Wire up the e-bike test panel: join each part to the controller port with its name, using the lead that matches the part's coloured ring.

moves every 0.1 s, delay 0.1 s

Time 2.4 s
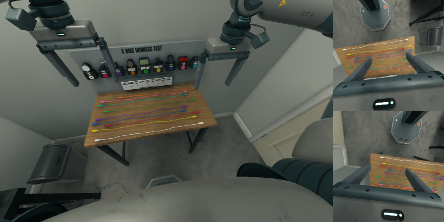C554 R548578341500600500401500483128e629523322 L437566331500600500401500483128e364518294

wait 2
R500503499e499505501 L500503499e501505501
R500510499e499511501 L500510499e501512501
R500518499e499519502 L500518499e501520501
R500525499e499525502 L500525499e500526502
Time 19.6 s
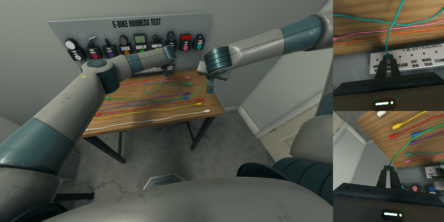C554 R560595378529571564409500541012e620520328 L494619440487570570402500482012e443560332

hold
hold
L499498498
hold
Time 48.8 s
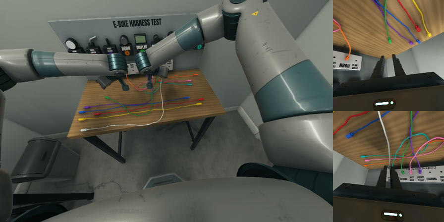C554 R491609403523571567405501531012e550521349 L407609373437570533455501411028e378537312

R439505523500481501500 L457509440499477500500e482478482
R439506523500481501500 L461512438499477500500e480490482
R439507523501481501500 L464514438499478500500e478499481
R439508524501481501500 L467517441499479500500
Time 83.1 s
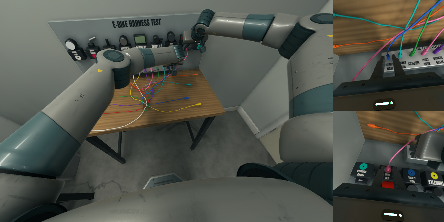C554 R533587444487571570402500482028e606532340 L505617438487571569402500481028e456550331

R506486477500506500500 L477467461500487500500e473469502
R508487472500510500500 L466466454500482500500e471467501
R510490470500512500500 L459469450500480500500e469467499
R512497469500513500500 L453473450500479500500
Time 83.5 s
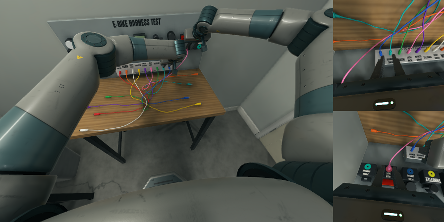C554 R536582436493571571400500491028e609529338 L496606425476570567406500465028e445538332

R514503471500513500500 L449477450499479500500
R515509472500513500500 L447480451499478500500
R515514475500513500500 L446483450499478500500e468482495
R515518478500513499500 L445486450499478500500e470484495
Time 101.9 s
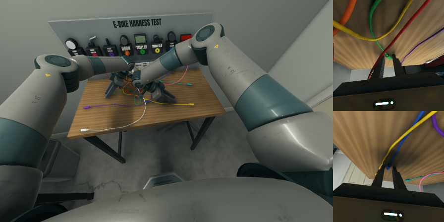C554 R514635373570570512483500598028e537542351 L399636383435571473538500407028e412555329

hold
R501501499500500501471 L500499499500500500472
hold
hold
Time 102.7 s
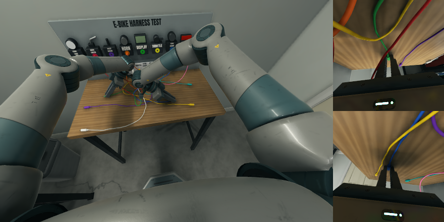C554 R514635373570571512483500598012e538542351 L399636383435571473538500407012e412555328

hold
hold
R500499499
hold
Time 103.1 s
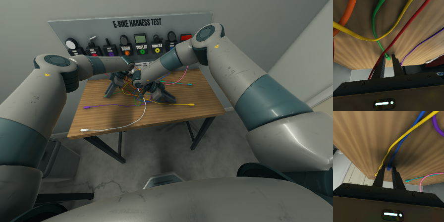C554 R514636373570571512483500598025e537542351 L399636383435571473538500407024e412555328

L500498499
R498499499 L498499498
R496499498 L495499497
R495499498 L494499496
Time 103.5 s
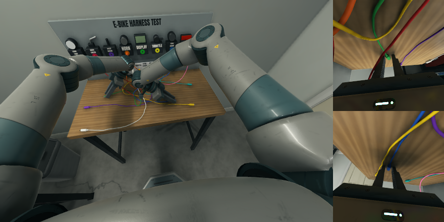C554 R513636373570571512483500598025e537542351 L399635383435571473538500407024e411554328

hold
hold
L500499498
hold
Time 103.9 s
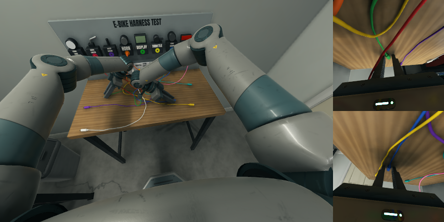C554 R512636373570571512483500598025e536542350 L397636382435571473538500407024e410554328

hold
hold
hold
R501499499500500500475 L502499500500500500476
L503499501
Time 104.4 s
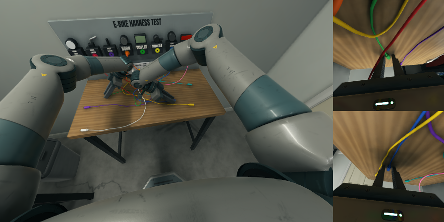C554 R512636373570571512483500598024e536542350 L397636382435571473538500407024e410554328

hold
L502499500
hold
R501499499 L501499499
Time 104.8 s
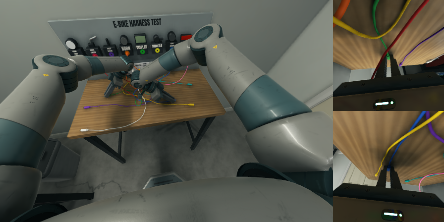C554 R512636373570571512483500598012e536542350 L398636383435571473538500407012e411555328

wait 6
L501499498
hold
hold
R501491499500498500500 L501490499500502500500e502494501
R501481500500494500500 L502479499500506500500e496483500
R501469501500488500500e503488501 L503466500500512500500e487469496
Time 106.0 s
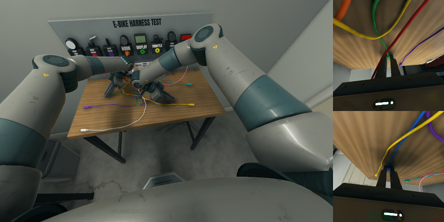C554 R513635373570571513482500598012e537540350 L398635383434571474537499407012e410552328

R501460502500483500500e510465498 L505457499500518500500e482462493
R501456503500479500500 L508453501500522500500e483459493
R501454506500477501500 L511451503500523500500
R501456509500477500500 L517453505500524500500
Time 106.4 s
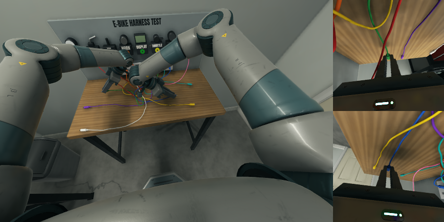C554 R513624374567571524466500594012e540531350 L399623383431571486520500402012e404541326

R501456513500477500500 L521455508500524500500
R501458518500477500500 L527459510500524500500
R501460522500477500500 L531463511500524500500e503471495
R501465528500476500500 L536469513500524500500e508475497
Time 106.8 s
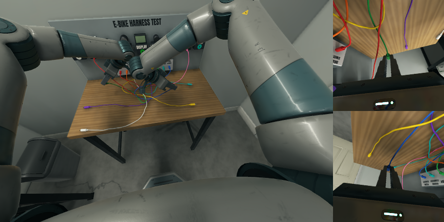C554 R512609378558571541442500581012e547518348 L405608386430571505492500400012e401529323

R501469533500476500500 L540473515500524500500e511479499
R501473536501476500500 L542477516500524500500e511484500
R502475539501476500500 L543479517500525500500e511486500
R501477539501476500500 L543481518500525500500e510488500
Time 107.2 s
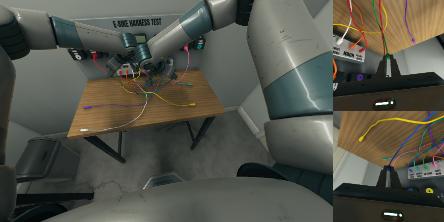C554 R512598390542571556420500560012e559508345 L419598392435571527462500407012e404519321

R501479540500476500500 L543483518500525500500e510490500
R501480541500476500500 L543483519500525500500e509491500
R501482542500476500500 L544484520500525500500e509493501
R501484542501476500500 L544486520500524499500e508494501
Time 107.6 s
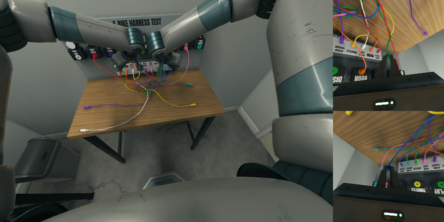C554 R513591404526571565407501536012e572505343 L433592398445571544437499422012e407515321

R500486542501476501500 L544487521500524499500
R499488543501476501500 L543488522501525499500
R498491543501476501500 L542489524501525500500
R497494542501477500500 L540490526501525500500e505504503
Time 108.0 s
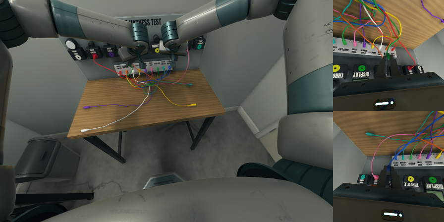C554 R513587418507571570400500509012e583507342 L448589406459571557418500443012e408514321

R496497540501479500500 L537492530500525500500e505505503
R496499536500483500500 L531494533500524499500e503508504
R495500531500488500500 L523496535501522499500e501512505
R495501524500493500500 L515499534501518499500e500515505
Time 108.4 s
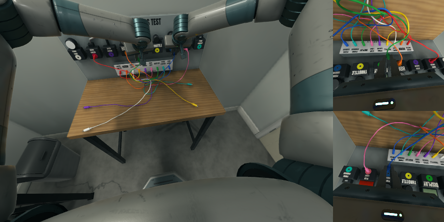C554 R512587432491571570401500487012e587511342 L460586416477571566405499467012e410515322

R496501517 L507501531501513500500e502517506
R497500509 L502502525501508500500e505514506
L500501518
hold
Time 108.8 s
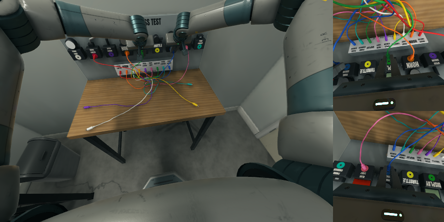C554 R511587437488571569402500482012e585513343 L463587426487571569402500481012e411519323

L499499503
L499499500
R500499499
hold
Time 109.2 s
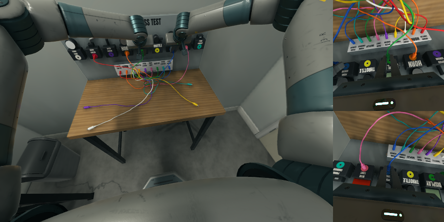C554 R510587438488571569402500482012e585513343 L463587428487571570402500482012e411519324

hold
hold
hold
R499499498 L499498498
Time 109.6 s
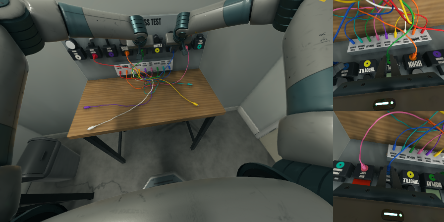C554 R511587438488571569402500482012e585513343 L463587428487571570402500482012e411519324

hold
hold
hold
hold
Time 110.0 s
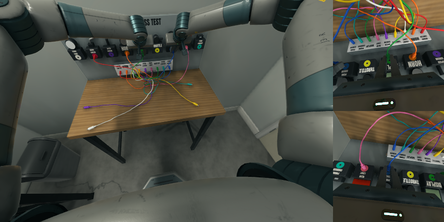C554 R510587438488571569402500482012e585513343 L463587428487571570402500482012e411519324

R499498502 L498499506
R498498506501499501500 L496499513
R496499511 L496500518
R496500516 L495500520
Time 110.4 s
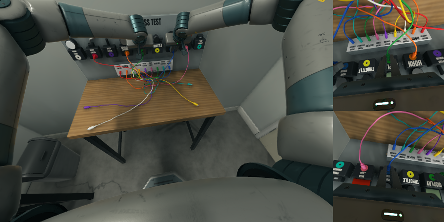C554 R510587439487571570402500482012e584514344 L462587431487571569402500482012e412521325

R496500518500500500500 L496501520
R495499521 L495501522
R495500519 L495501521
hold
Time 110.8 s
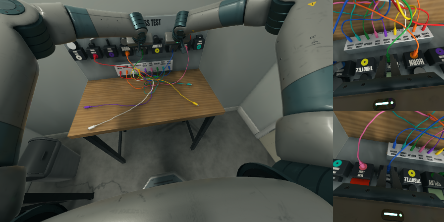C553 R509587445488572568402500482012e580516348 L461587436487573568402499482012e415524329

R496500514
hold
hold
hold
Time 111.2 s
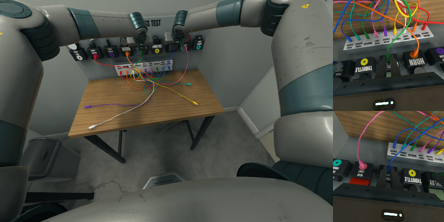C553 R509588446488572568402500482012e579517349 L461588437487573568402499482012e415525330

hold
R496500515
L496502518
hold
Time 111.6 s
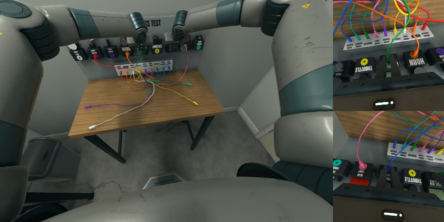C553 R509588445488573568402500482012e579517349 L461588437487573568402499482012e415525330

L496502519
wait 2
R496500514e497499500 L496501518
R498500506 L498500508e497496498
R499499498 L499499498e492491496
R500499496 L499499496
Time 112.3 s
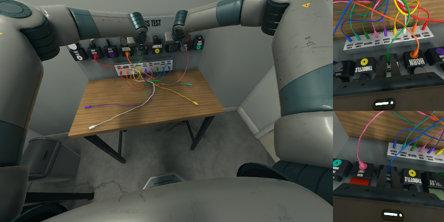C553 R509587445488572568402500482012e581515347 L461587436487572568402499482012e414523329

hold
hold
hold
hold
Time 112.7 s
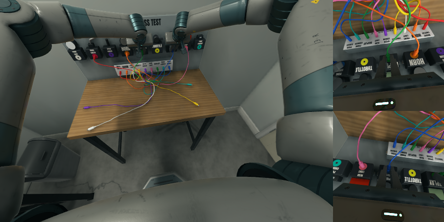C554 R510587442487571569402500482012e583514344 L461587434487571570402500482012e413521325

L499498497500500500516
hold
L500498497
hold
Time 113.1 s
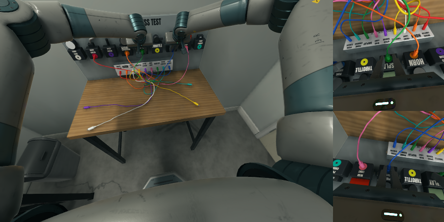C554 R510587442487570570402500482012e583514344 L461587433487571570402500482028e413521325

hold
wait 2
L500498496
hold
L500498496
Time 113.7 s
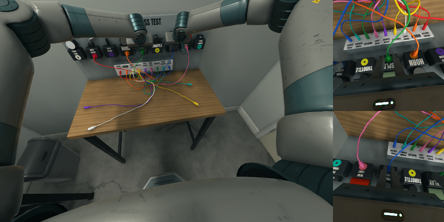C554 R510587442487570570402500482012e583514344 L462587433487571569402500482028e412521325

hold
hold
hold
L499499498500500500472
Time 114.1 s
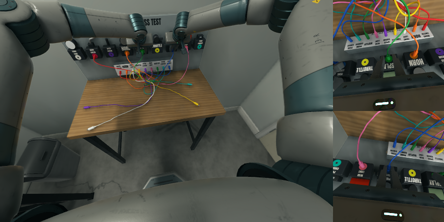C554 R510587442487570570402500482012e583514344 L462587432487571569402500482028e412521324

hold
hold
hold
hold
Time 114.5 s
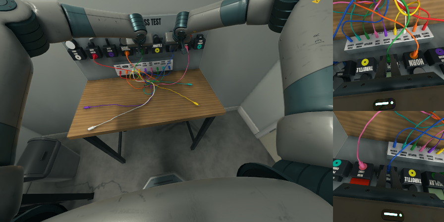C554 R510587442487570570402500482012e583514344 L462587432487571569402500482012e412521324

hold
hold
hold
L499499500
L499499502
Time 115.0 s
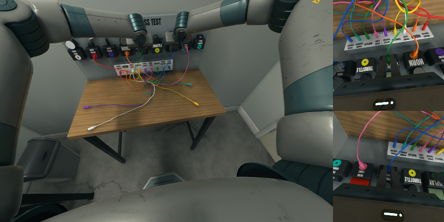C554 R510587442487570570402500482012e583514344 L462587432487571570402500482012e412521324

L498499507
L497499512
L497499513
hold
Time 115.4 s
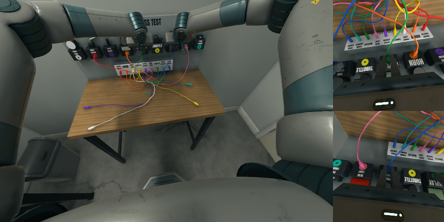C554 R510588442487570570402500482012e583515345 L461587434487573568402499482012e414522326

hold
hold
L498499504
L499499498
L499499496
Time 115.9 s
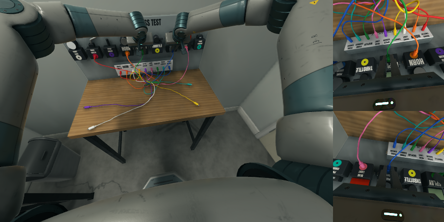C554 R510588442487570570402500482012e583514345 L461587434487572568402499482012e413522326

hold
hold
hold
hold
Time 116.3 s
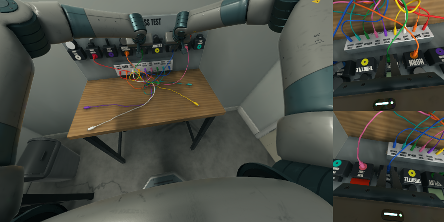C554 R510587441487571570402500482012e583514344 L461587433487571569402500482012e412522325

L500498498500500500516
hold
R499499499
hold
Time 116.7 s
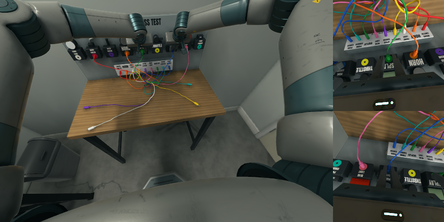C554 R510587441487571570402500482012e583514344 L461587433487571569402500482028e412521325

L500499499
R499499499
R499499501
R498499504
R497498507
